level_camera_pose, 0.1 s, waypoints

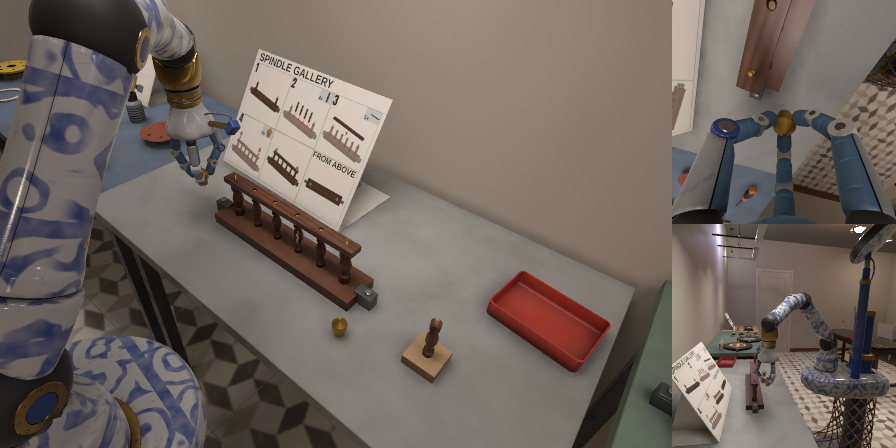R -258 478 727, 1 100 1, -74 1 -67, 20, tips 0 -18 147, 17 9 146, -14 9 146. Base. Camera 616, 2 64 77, 100 -3 0
R436619432501600501426501433020t500500500i500500500m500500500 B500500500

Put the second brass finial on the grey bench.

R431627429501600500404501471006t500516492i481488488m518489489
